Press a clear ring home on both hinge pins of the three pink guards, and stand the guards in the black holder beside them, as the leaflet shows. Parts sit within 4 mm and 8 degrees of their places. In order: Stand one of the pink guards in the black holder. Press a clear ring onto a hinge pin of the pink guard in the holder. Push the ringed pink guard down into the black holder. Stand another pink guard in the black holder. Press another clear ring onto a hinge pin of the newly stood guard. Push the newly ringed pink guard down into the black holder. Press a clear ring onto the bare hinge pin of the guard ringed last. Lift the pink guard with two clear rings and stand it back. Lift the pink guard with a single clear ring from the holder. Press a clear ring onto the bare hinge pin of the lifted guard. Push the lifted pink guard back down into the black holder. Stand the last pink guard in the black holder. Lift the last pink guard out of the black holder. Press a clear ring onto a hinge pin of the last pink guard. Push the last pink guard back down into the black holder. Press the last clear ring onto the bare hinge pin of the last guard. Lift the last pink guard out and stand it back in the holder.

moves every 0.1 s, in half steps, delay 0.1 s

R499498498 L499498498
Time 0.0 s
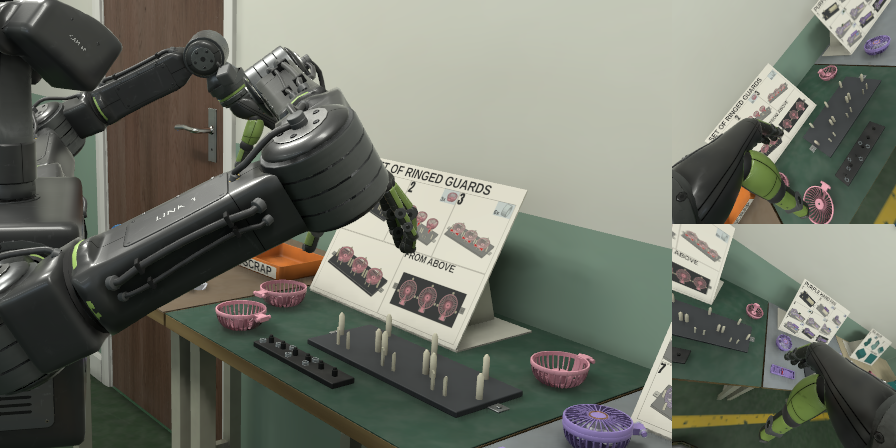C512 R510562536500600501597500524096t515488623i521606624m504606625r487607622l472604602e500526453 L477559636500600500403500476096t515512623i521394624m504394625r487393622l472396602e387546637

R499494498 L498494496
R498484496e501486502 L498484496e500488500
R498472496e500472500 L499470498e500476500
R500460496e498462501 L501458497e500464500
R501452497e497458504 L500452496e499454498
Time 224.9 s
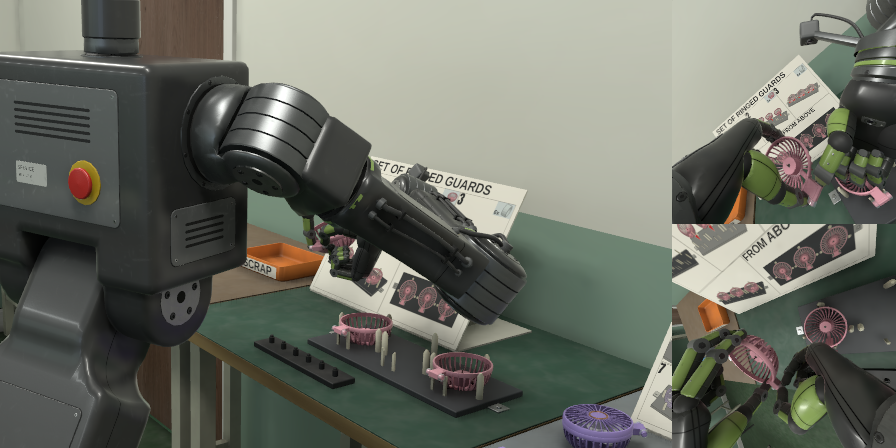C512 R499589632413513547530590532000t517534608i520549602m507544568r490542561l478540555e547570525 L505583644527595518420532449082t518502625i520406626m504406626r490457556l478458551e396538636

hold
Lt509463498m501517499
hold
hold
R499498498 Lt508463498i500513501
hold
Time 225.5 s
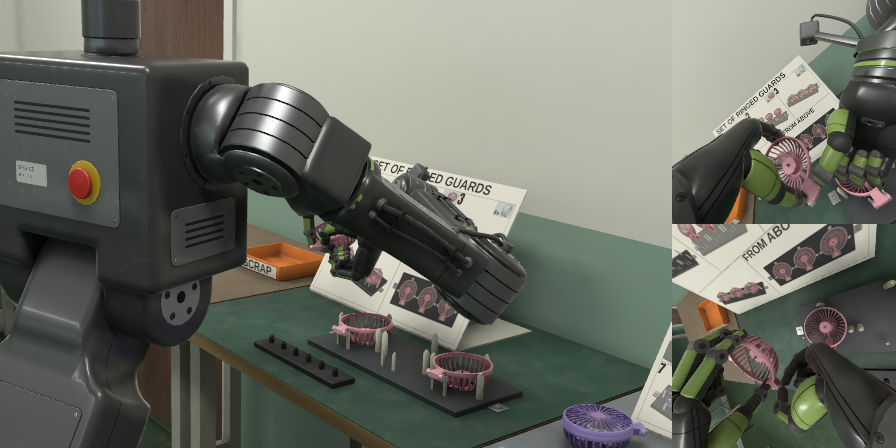C512 R499589632412513547530590532000t517534608i520549602m507544568r490542561l478540555e547570525 L505583644527595518420532449082t517502625i521405626m504405626r490457556l478458551e396538636

Rt501506496i499502504 Lt507464498m501519498
Lt506464498
hold
Rt501505497i499504504m500500501l500500501 Lt505464498m501519498
Rt500501500i498509505m500500502r500500502l501499502
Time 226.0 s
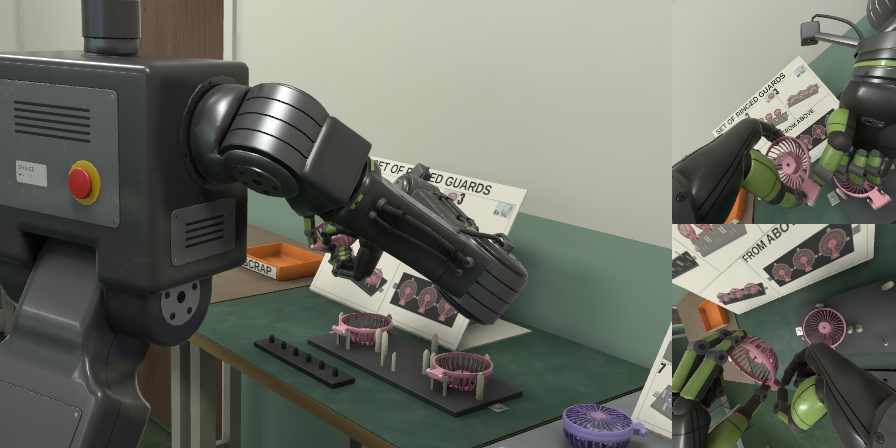C512 R499589631412513547530590532000t517534608i520550603m507544568r490542561l478540555e547570525 L505583644527595517420532449082t517502625i521405626m504405626r490457556l478458551e396538636

Rt501497500i498513505m500501503l500499504
Rt500496499i498513505m499501503r500500502l500499504 Lt505464499i500513501
Rt501496499m499500502r500500502l500500502
Rt500497499i499503500m500500502l501500501 Lt500464499m501519499
Rr500500502
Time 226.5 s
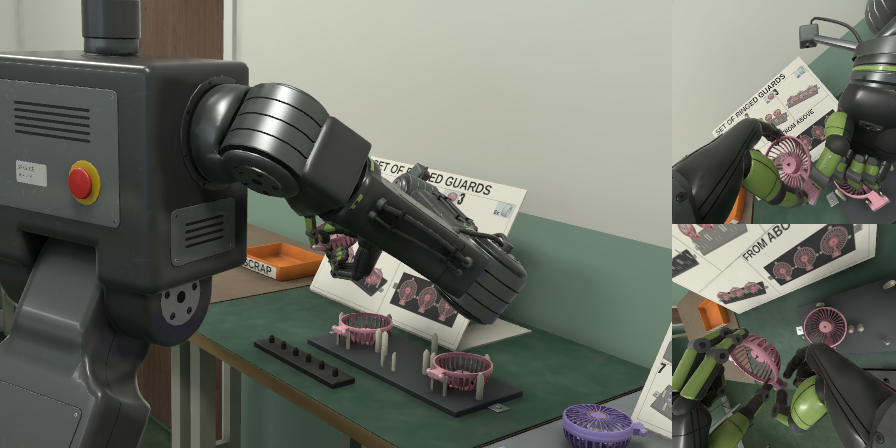C512 R499589631412513546530590532009t517530607i518564608m506545572r490542564l478539559e547570525 L506583643527595517421532449082t519501625i522405626m505405626r490457556l478458551e396538636

Rm500500501r500499501
Rm500499501r500499501 Lt498464498i500514501m501519498
Rr500499501
Rt500501500
Lt499465498m501520498
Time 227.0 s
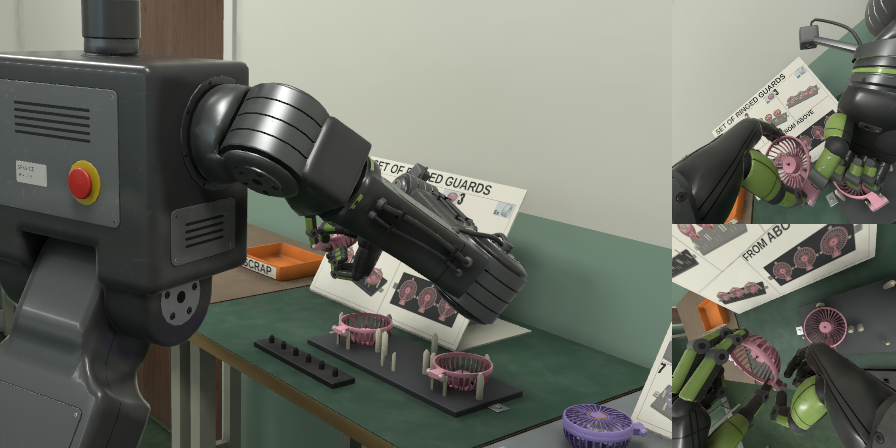C512 R499589632412513546530590532011t517528606i518565608m506544574r490541566l479539559e547570525 L506582643527595517421532448082t517501625i522405626m506404626r490457556l478458551e397538636

hold
Rt500502500
B501501500
B502503500
Rt500501499 B502505500
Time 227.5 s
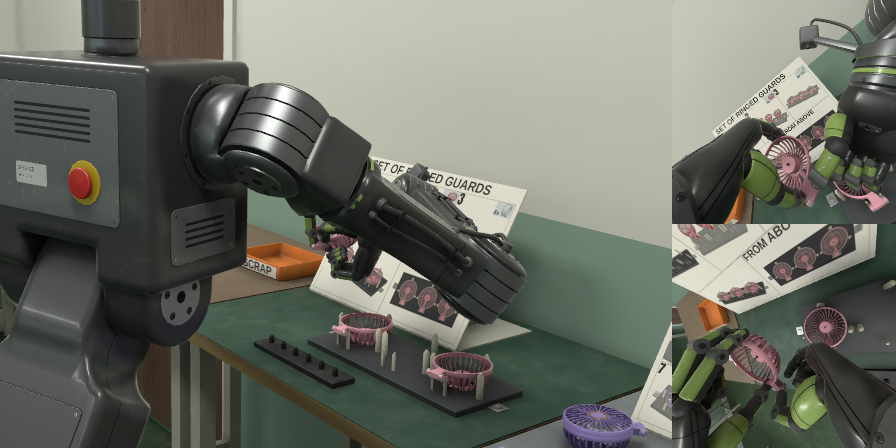C512 R499589632412513546530590532010t517529607i518565608m506543574r490540566l479539559e547570525 L506582643527595517421532448082t516501625i523405626m506404626r490457556l478458551e397538636

Rt500501499 Lt499465499 B503506500
B504507500
B505508500
B505509500
B506510500
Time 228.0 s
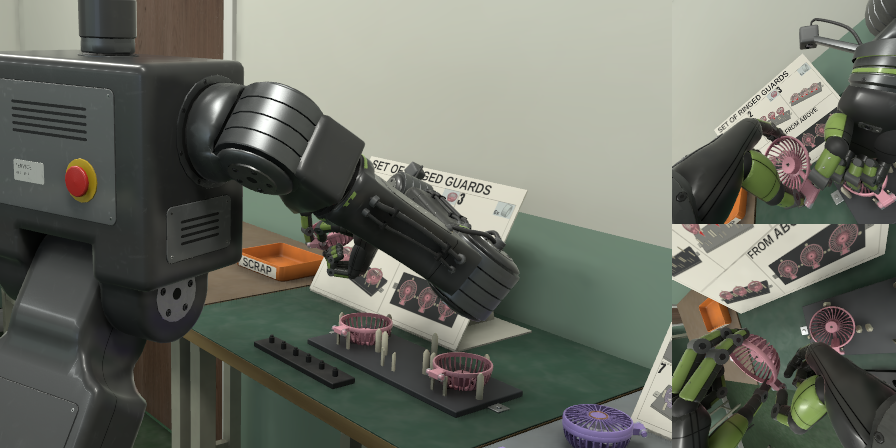C512 R497589635412513546530590532009t517530606i518565608m506543574r490540566l479539559e545570529 L504582647527595517421532448082t514501625i523405626m506404626r490457556l478458551e395538639

B506511500
B507512500
Rt500500501 Lt502465499 B507513500
B507514500
B508514500
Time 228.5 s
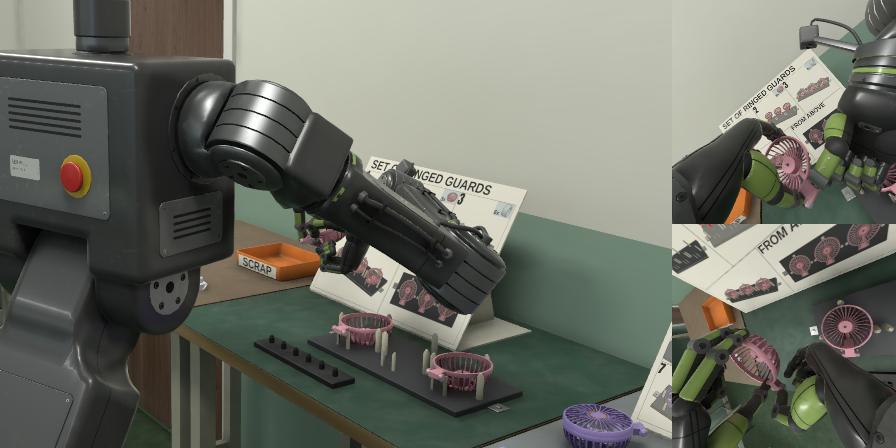C512 R494589641412513546530590532009t517530606i518565608m506543574r490540566l479539559e542570535 L501582653527595517421532448082t513501625i523405626m506404626r490457556l478458551e392538645

B508514500
B508514500
B508514500
Lt503465499 B508515500
B508515500
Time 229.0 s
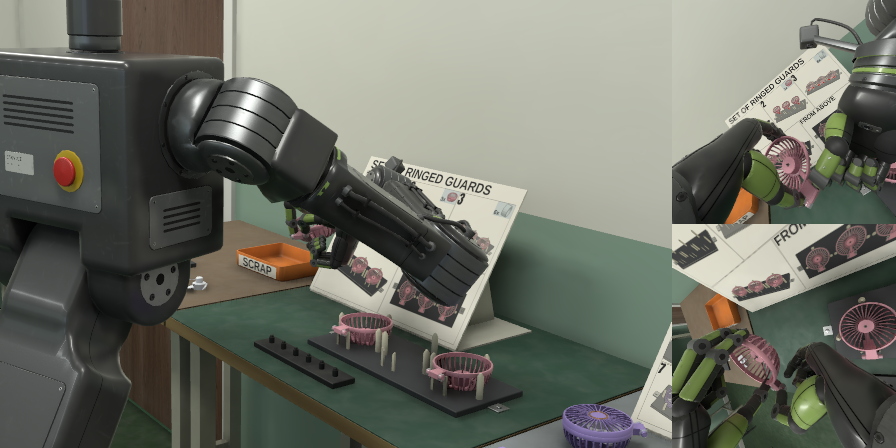C512 R490589649412513546530590532009t517530607i518565608m506543574r490540566l479539559e538570543 L497583661527595517421532448082t513501625i523405626m506404626r490457556l478458551e387538653

B508514500
B508513500
B507513500
Rt501500499 B507513500
B507512500
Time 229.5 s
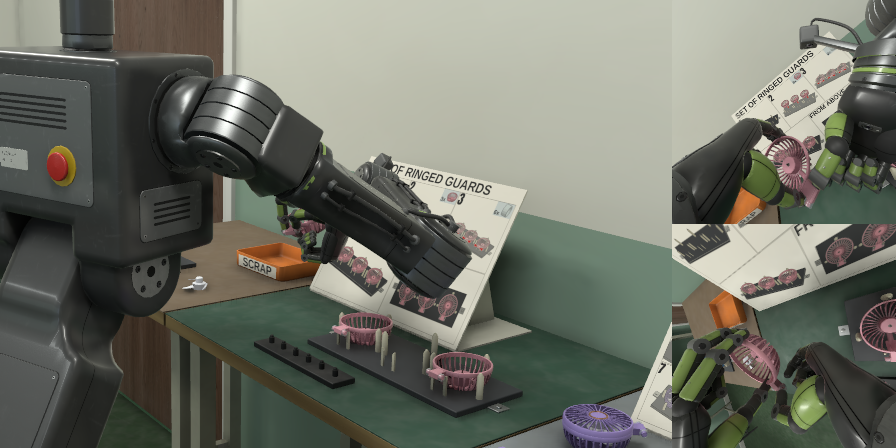C512 R486589656412513546530590532009t517530607i518565608m506543574r490540566l479539559e534570550 L493583668527595517421532448082t514501625i523405626m506404626r490457556l478458551e383538661

B506511500
B505510500
B505509500
B505507500
Rt500500501 Lt503465499 B504506500
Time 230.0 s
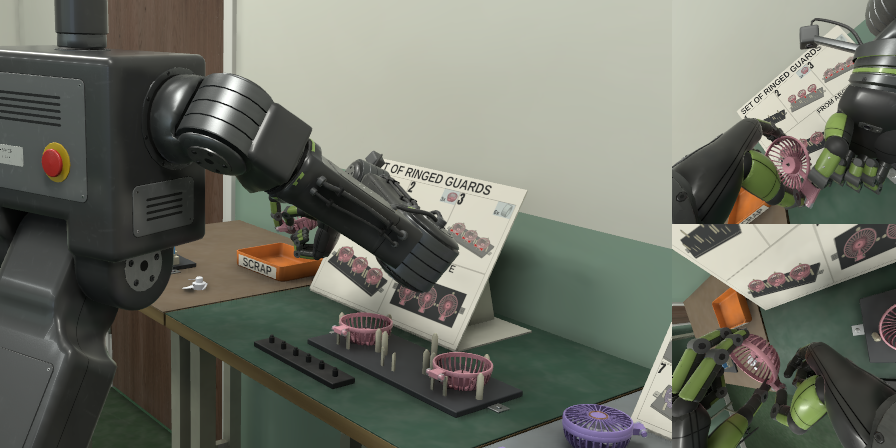C512 R482589663412513546530590532009t518530606i518565608m506543574r490540566l479539559e531570556 L489582674527595517421532448082t514501625i523405626m506404626r490457556l478458551e380538667

B503505500
Rt499500501 B502504500
B501503500
hold
hold
